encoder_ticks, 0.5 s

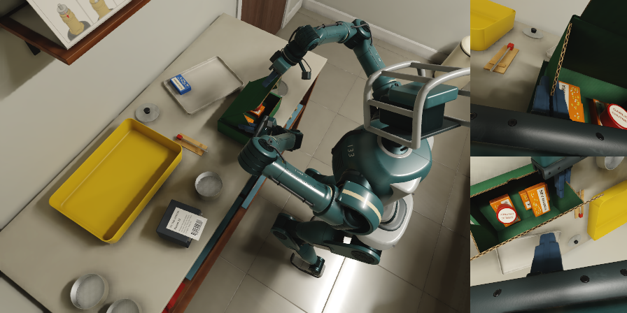R joints 107 35 -76 101 96 -83 73, 480 -53 249, 36 36 -86, -4 93 37, 0. L joints 114 11 -127 124 -152 93 136, 499 57 102, 96 7 -28, 10 -99 7, 2. Torso joints 240. Base. Camera 199 660 1071, 22 -43 -88, -84 -54 5
3269,2441,1187,3202,3146,1108,2877,0,3343,2176,599,3461,317,3107,3601,2,240,0,0,2048

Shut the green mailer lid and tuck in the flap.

3215,2489,1150,3326,3086,1174,2941,0,3341,2179,601,3455,325,3100,3597,0,241,0,0,2048
